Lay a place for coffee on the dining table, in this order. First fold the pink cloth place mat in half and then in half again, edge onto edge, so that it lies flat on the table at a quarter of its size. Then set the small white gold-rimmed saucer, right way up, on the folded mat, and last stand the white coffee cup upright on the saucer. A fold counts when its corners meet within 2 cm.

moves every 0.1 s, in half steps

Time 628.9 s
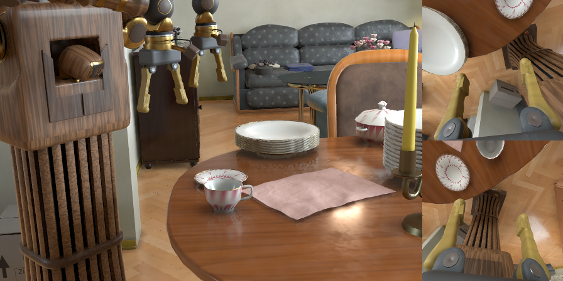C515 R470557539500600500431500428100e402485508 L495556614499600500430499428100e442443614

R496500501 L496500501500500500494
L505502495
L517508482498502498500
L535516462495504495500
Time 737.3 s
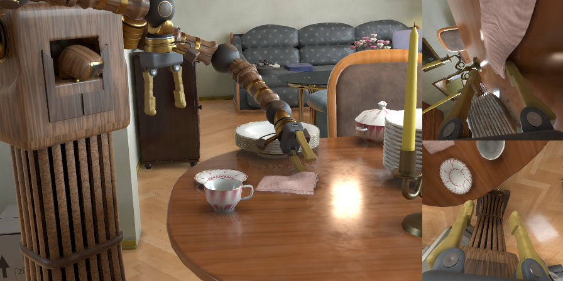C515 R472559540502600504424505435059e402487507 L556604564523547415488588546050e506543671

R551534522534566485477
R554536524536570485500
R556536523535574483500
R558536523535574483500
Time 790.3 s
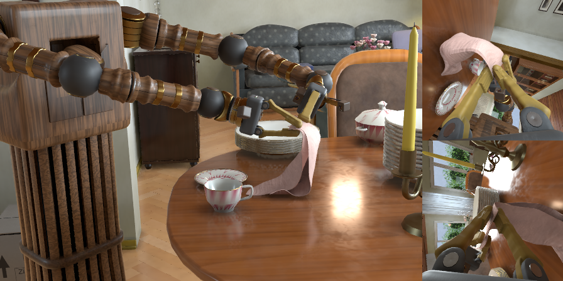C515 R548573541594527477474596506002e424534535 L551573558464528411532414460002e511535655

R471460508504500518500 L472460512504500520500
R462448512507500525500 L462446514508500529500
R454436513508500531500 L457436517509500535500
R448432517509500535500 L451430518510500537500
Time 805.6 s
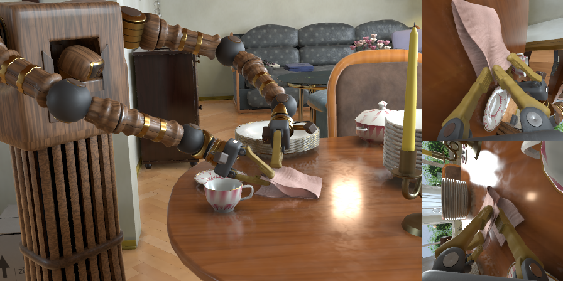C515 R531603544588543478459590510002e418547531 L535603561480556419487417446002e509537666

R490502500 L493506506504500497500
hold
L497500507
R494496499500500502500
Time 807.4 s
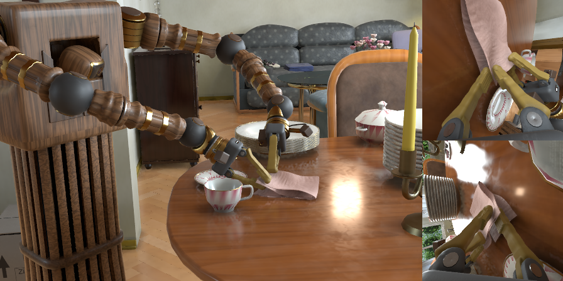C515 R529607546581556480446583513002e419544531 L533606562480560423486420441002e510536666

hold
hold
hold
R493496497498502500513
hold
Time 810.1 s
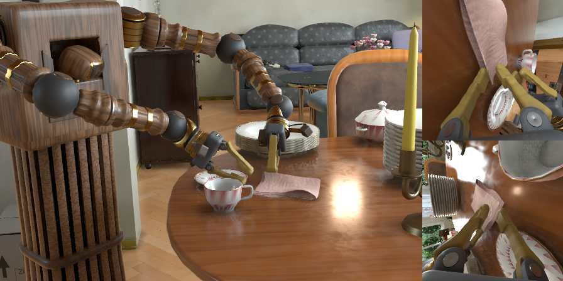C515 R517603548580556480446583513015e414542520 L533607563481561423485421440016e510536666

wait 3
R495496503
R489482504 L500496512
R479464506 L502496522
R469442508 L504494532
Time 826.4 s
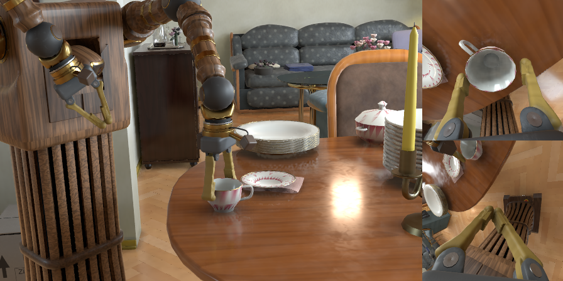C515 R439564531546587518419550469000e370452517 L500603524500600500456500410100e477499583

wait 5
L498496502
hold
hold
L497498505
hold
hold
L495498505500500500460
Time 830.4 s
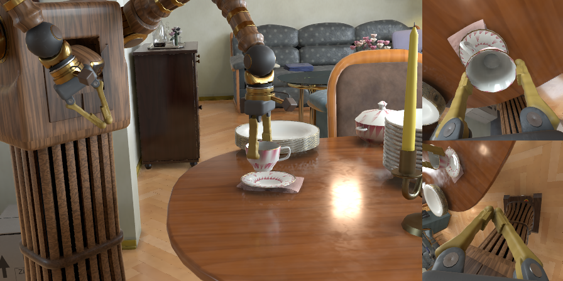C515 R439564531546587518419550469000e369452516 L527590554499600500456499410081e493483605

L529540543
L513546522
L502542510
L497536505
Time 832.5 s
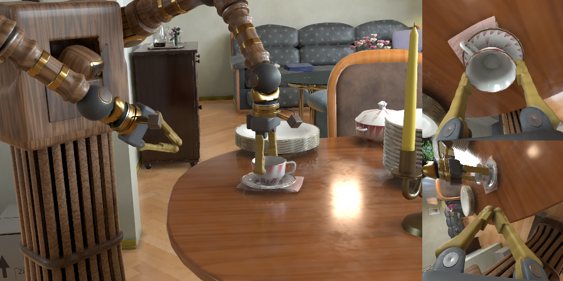C515 R477578532568556547451583472000e384499491 L530600558500600500456500410081e497490605

R635552511524480456500e623650561 Le505540487
R618552519521484461500e615644575
R597554525516488470500e603638583
R579552535512492479500
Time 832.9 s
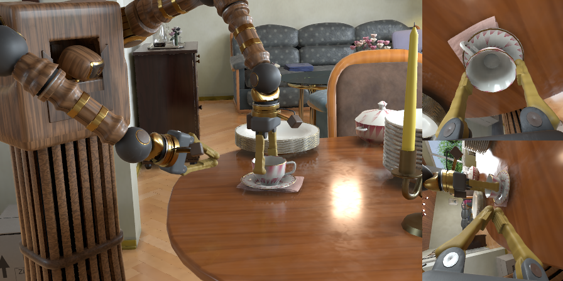C515 R500587534572532561474595480000e400519498 L530600558500600500456500410081e497490605

R563554540507496486500
R554556544
R546556546
R537550541
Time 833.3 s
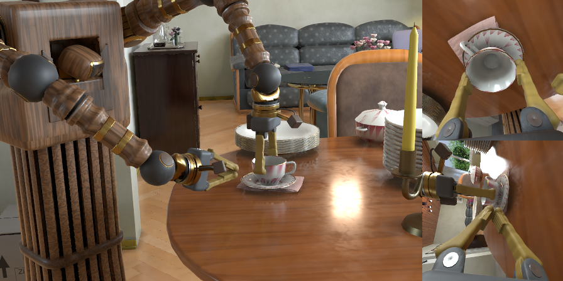C515 R510597539573526564480597483000e409533509 L530600558500600500456500410081e497490605

R526540536
R513524526
hold
R496502509500500500500
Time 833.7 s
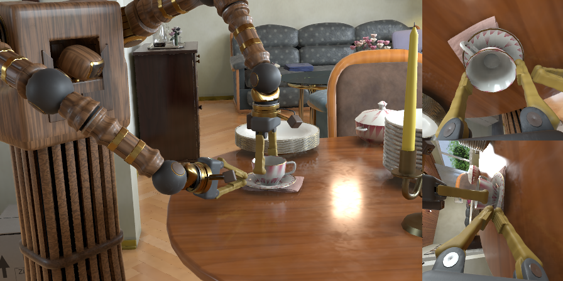C515 R514602543573526564480597483000e413540517 L530600558500600500456500410081e497490605

hold
hold
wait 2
L498502502
L500502502
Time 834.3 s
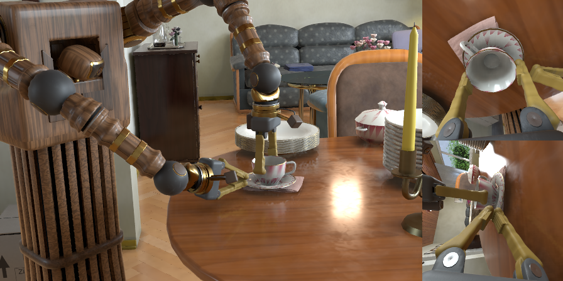C515 R515602543572526564481597483000e413541518 L530600558500600500456500410081e497490605

hold
L502502500
L502502500
L504502499
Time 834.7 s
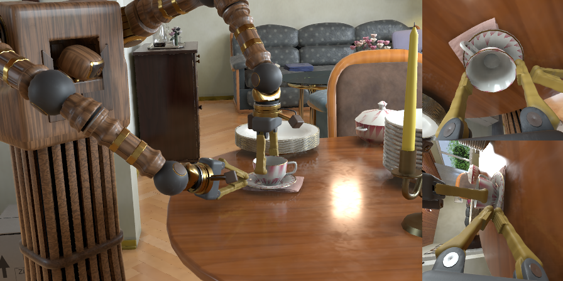C515 R515602543572526564481597483000e413541518 L530600557500600500456500410081e497491605

L502502502
L502502502
L502502502
L502502502
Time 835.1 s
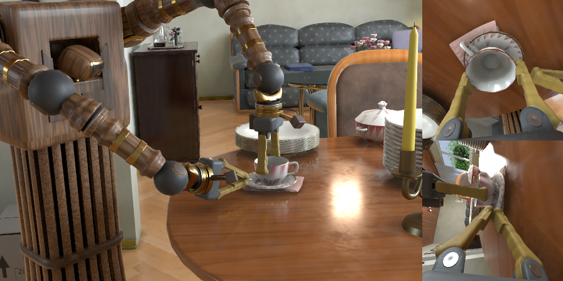C515 R515602543572526564481597483000e413541518 L531600557500600500456500410081e497492605

L502502502
L502502502
L502502500
L504502499
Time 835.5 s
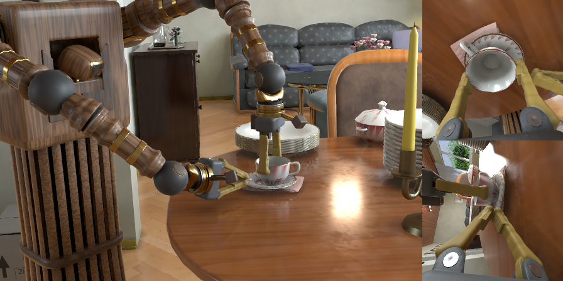C515 R515602543572526564481597483000e413541518 L532600557500600500456500410081e497492605

hold
L502502500
L502502502
L502502502
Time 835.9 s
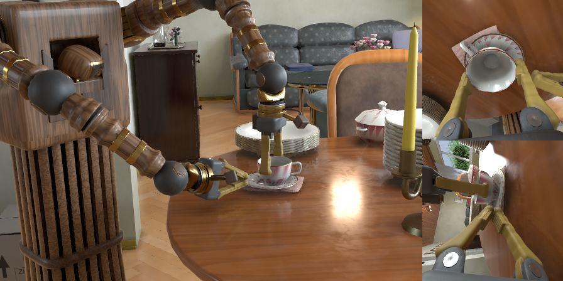C515 R515602543572526564481597483000e413541518 L533600556500600500456500410081e497493605

L502502502
L502502502
hold
hold
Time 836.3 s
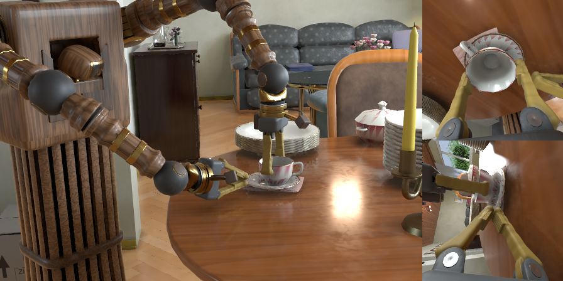C515 R515602543572526564481597483000e413541518 L534600556500600500456500410081e498494605

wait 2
L496498503
L495494503
L489494504
L485494505
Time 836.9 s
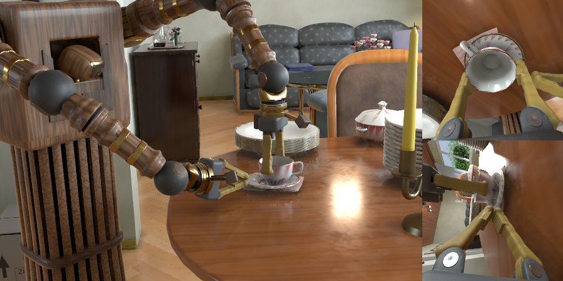C515 R515602543572526564481597483000e413541518 L534600556500600500456500410081e497493605

L482498504
L486502503
hold
hold
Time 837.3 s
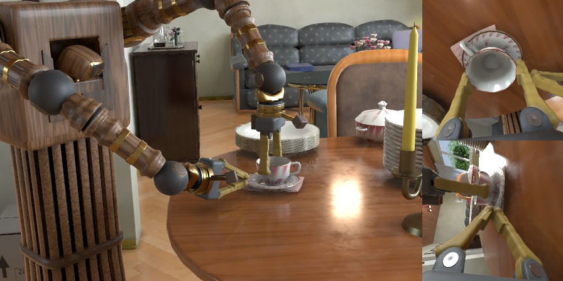C515 R515602543572526564481597483000e413541518 L532600556500600500456500410081e497492604

hold
hold
R478484492500502500500 L495500503500500500518
R466472482
R450456467498502500500
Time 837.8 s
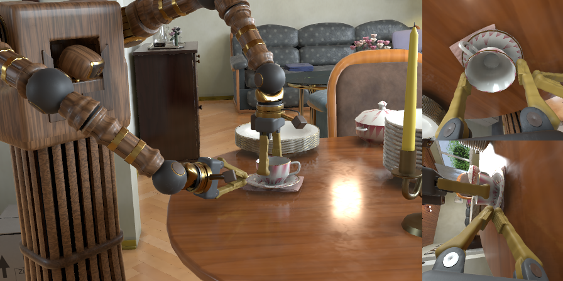C515 R514602543572526564480597483000e412539515 L532600556500600500456500410087e497492604

R435446460496502503500 L496498503
R414438458493500507500
R396434460490500512500 L497494505
R377434466487500517500 L496480503
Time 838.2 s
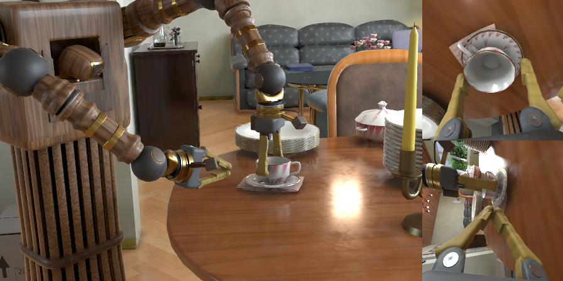C515 R503593536572530562478595480000e403526502 L532601556500600500456500410099e497492604

R365434468482500520500 L496462503
R356434472480500522500 L496438503
R354434473478498525500 L493420504
R352434473480498524500e431362490 L483410506
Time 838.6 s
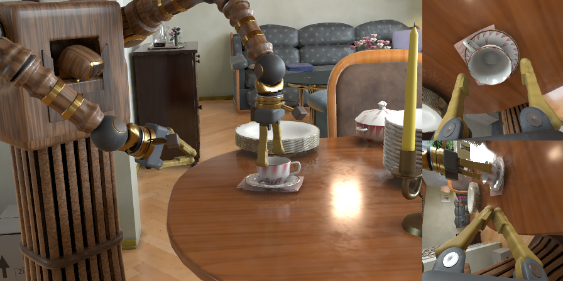C515 R483583531568544558467590471000e387506491 L532593556500600500456500410099e496487606

R354436473478498525500 L468410504
R358440474480500524500 L442416508
R368444474482500522500 L418426507e470452502
R394456479486500519500 L402438508
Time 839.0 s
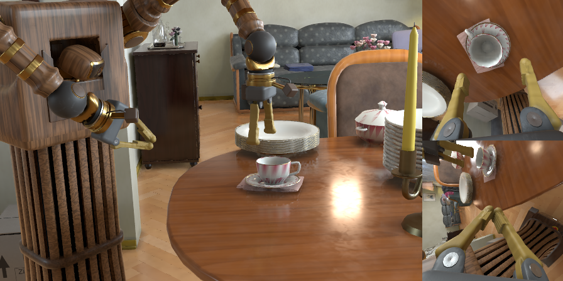C515 R461573526562558553457582462000e373485491 L525580556500600500456500410099e491475609

R421466483489500515500 L400448508
R451480492 L414460507
L434472507
L458484504
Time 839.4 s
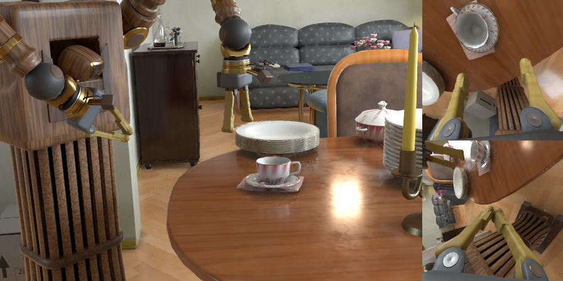C515 R451569524559564550452577458000e367475494 L511573557500600500456500410099e483466610

L476492505
hold
hold
L496498503
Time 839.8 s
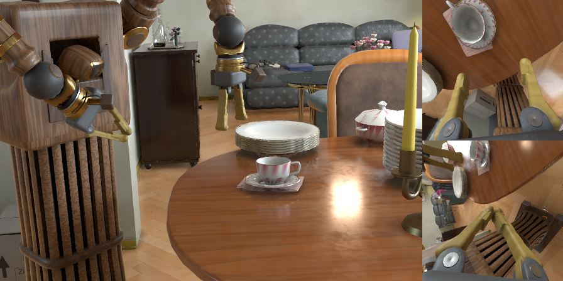C515 R451569524558564550452577458000e367475495 L509573557500600500456500410099e482464610

hold
R500500502
R517506503502502498500
R538516507503504495500
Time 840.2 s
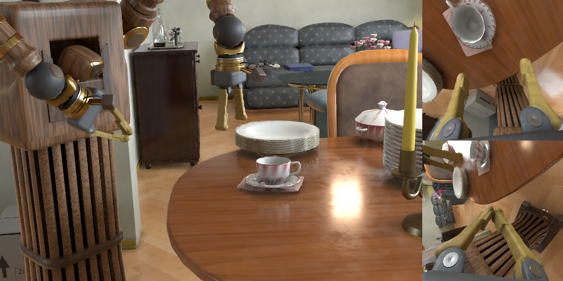C515 R452569524559564550452577458000e368475495 L509572557500600500456500410099e482464610

R573532510506508491500
R603544514509512486500
R626554515512516481500
R636558517514518479500
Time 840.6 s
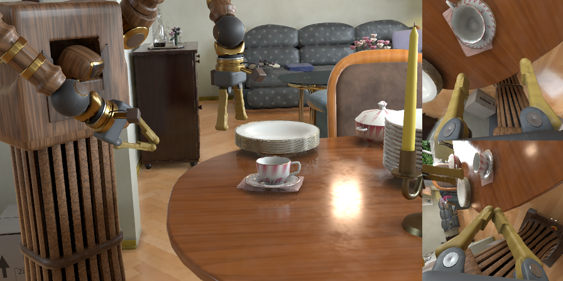C515 R465575525564558550455581463000e375487491 L509573557500600500456500410099e482464610

R642562516514518479500
R644562518516518478500
R645562520516518478500
R643562520516518478500e608640558
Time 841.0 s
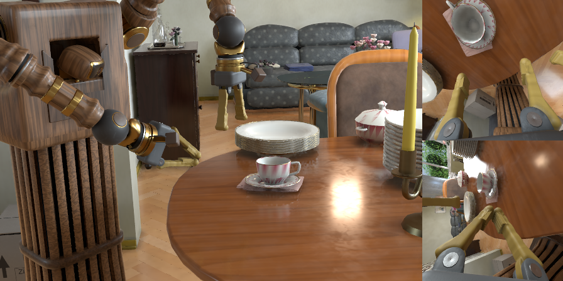C515 R491585528575546549462589475000e387510490 L509573557500600500456500410099e482464610

R633562522512518479500e609630574
R621560522511516482500e603618587
R601558526507512486500
R583556526506508491500
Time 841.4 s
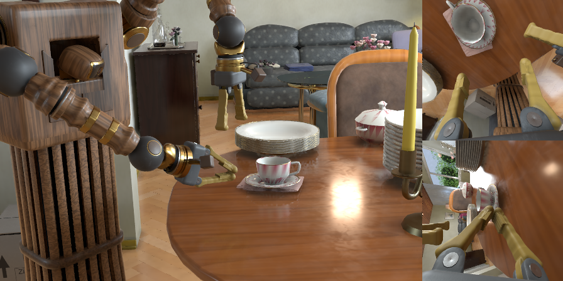C515 R510595531581536546468593483000e401527500 L509573557500600500456500410099e482464610

R567554529503506495500
R555554532
R543548532
R533538530
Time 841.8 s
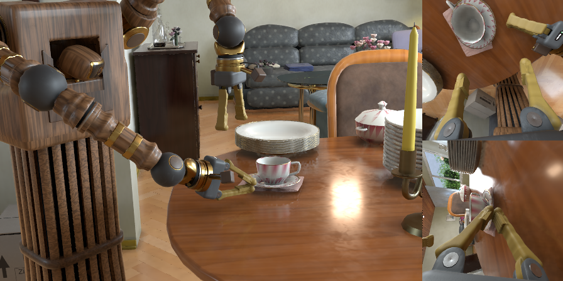C515 R520604535582534545469594484000e411537513 L509573557500600500456500410099e482464610

R517522523
hold
hold
R489498504
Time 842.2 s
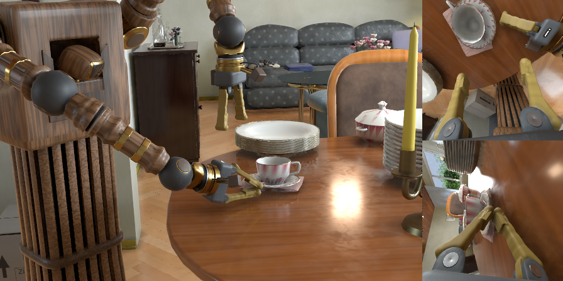C515 R523606536583534545470594484000e414541519 L509573557500600500456500410099e482464610

hold
hold
hold
R490496512
R496496521
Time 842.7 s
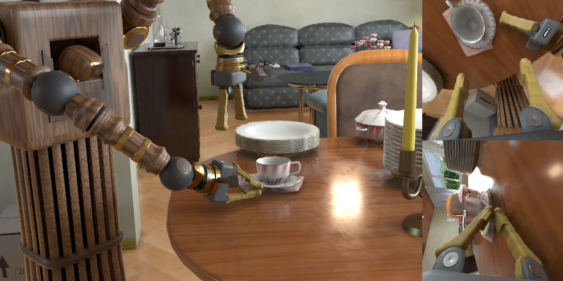C515 R523606536583534545469594484000e414541520 L509573557500600500456500410099e482464610

R499496527
R499496525500500500500
R496494521
R494494522
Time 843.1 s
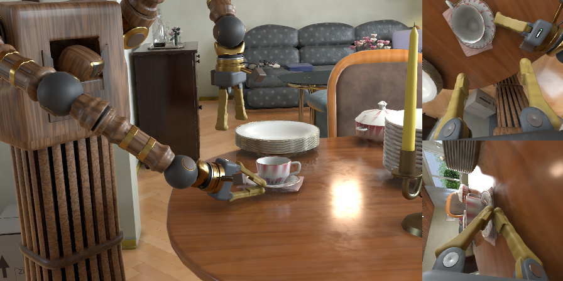C515 R525606540582534545470594484000e416542523 L509573557500600500456500410099e482464610

R494494520
R494494522
R494494522
R491494518
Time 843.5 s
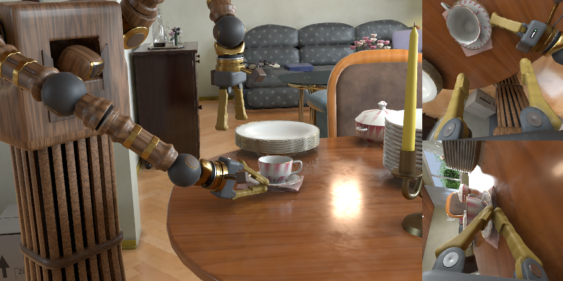C515 R527606542582534545469594484000e417543525 L509573557500600500456500410099e482464610

R481496508498500500500
R471496500496496503500
R462496504493490507500
R456500515491484514500
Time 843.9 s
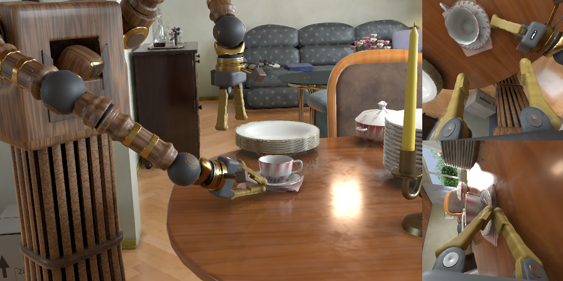C515 R526606543580537547468593481000e417542525 L509573557500600500456500410099e482464610

R453502528487480519500
R453504532486478521500
R456504533486478521500
R459504529488480519500
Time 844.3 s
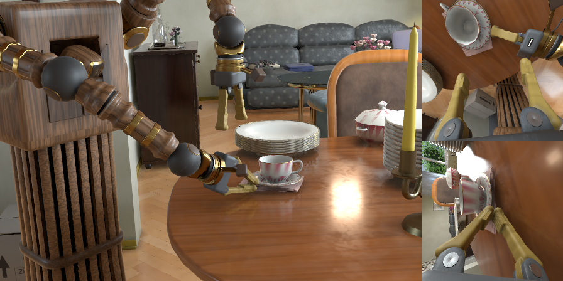C515 R520608547570549553461587471000e419534523 L509573557500600500456500410099e482464610

R468502523
R476500513495492507500
hold
hold
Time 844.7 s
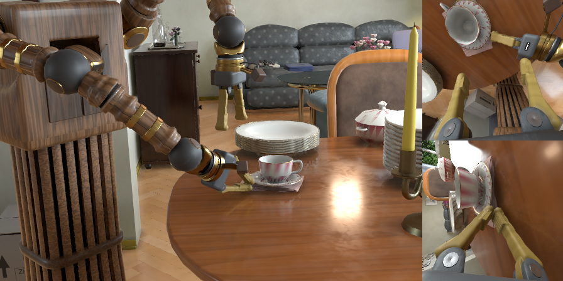C515 R518608549565553555459585466000e420531525 L509573557500600500456500410099e482464610

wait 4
R490496502
hold
hold
hold
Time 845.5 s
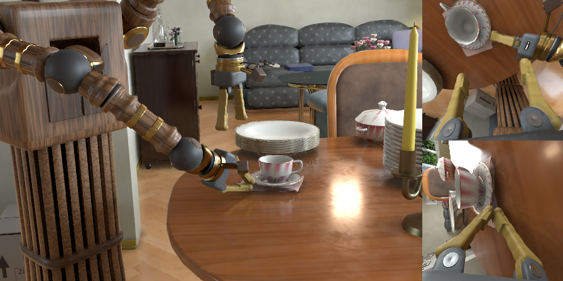C515 R519608549565553555459585466000e420531525 L509573557500600500456500410099e482464610

R493492504500500500518
R495488503
R497484505
R498484502
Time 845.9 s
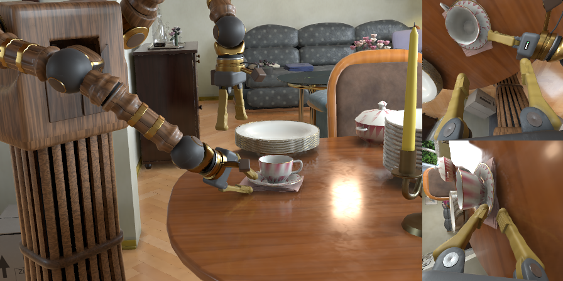C515 R519607549564553555459585466018e421531526 L509573557500600500456500410099e482464610

R498486502
R501488504
R500494508
R500496508
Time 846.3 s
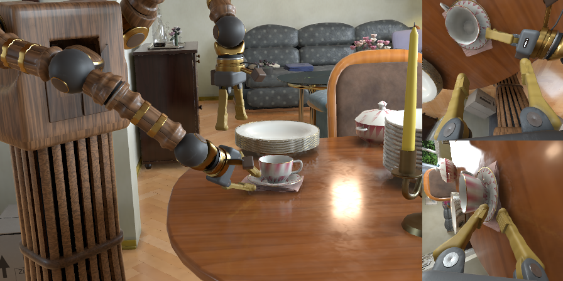C515 R521606550564553555459585466018e422531527 L509573557500600500456500410099e482464610

R498500511
R496500511
R492498512500500500500
R487498509
